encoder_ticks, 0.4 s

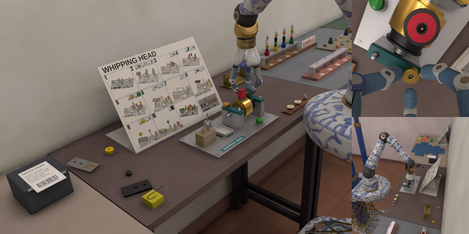R joints -73 37 -68 122 45 52 -21, 415 118 92, -1 0 -100, 100 -1 -1, 28, tips 0 -19 145, 20 12 147, -20 12 146. Torso joints 501. Base. Camera -260 1056 581, 67 -60 -45, -70 -71 -9
1220,2468,1277,3435,2555,2644,1813,28,0,-19,145,20,12,147,-20,12,146,501,0,0,2048

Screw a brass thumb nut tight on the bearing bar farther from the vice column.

1219,2468,1282,3437,2559,2640,1811,30,0,-22,146,20,11,147,-21,12,146,501,0,0,2048
